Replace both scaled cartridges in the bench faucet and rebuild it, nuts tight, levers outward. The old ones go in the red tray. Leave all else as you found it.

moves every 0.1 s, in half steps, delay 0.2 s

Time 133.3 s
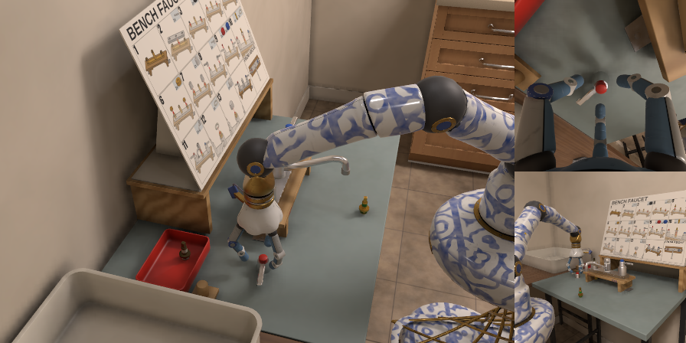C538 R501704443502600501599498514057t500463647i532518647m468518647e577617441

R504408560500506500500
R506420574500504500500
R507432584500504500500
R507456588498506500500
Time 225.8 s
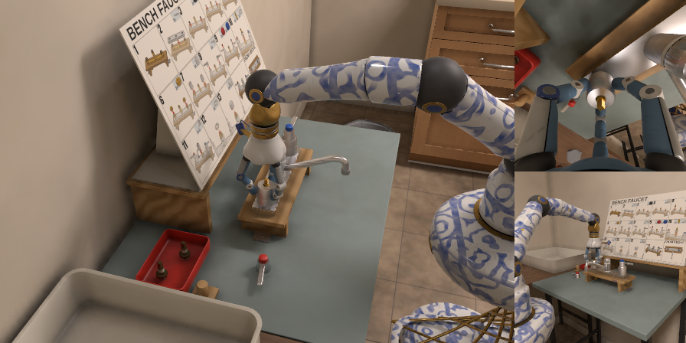C538 R504690477500600500599500511039t500474646i524514646m475515646e578612448

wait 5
R500502500
hold
hold
R500504500t500506498i492495497m509495497
Rt500501500i499500500m501500500
Rt500499500i501500500m499500500
R500502500t500499500i501501500m499501500
Rt500498500i502501500m498501500
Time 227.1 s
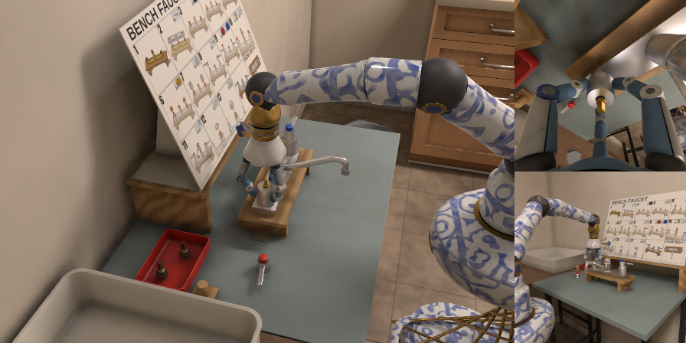C538 R504691477500600500599500511041t500473647i524515646m474515647e578612448

Rt500497500i502501500m498501500
R500498500t500494500i504502500m496502500
R500492500m497501500
R500470500m499500500
R500446496
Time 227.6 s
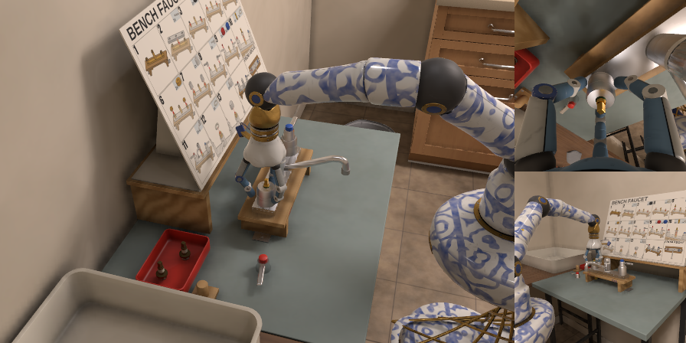C538 R504691477500600500599500511050t500468647i528516647m470517647e578612448

R500430484500498500500
R499430468
R496454446500496498500
R495484430
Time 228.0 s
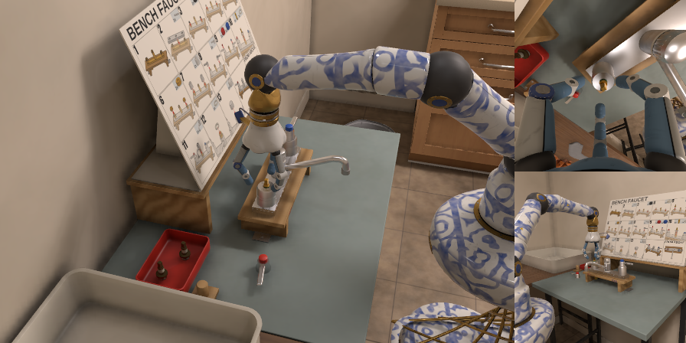C538 R504679474500600500599500512053t500466647i529517647m470517647e580609449

R494518420500498500500
R495542418500496500500
R496560424
R497572434500498500500
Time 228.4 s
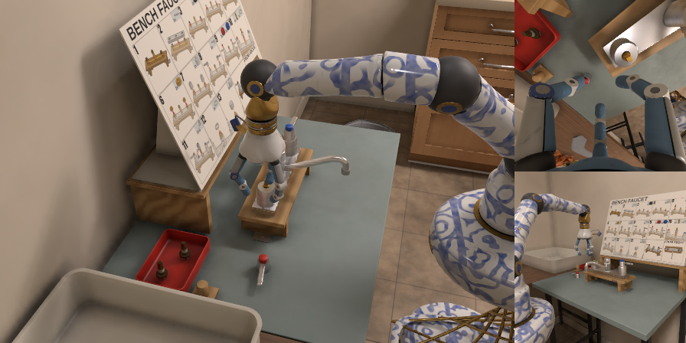C538 R502678459500600500599500514053t500466647i529517647m470517647e582609444

R498578446500498500500
R498580458500496500500
R497572474
R499554486
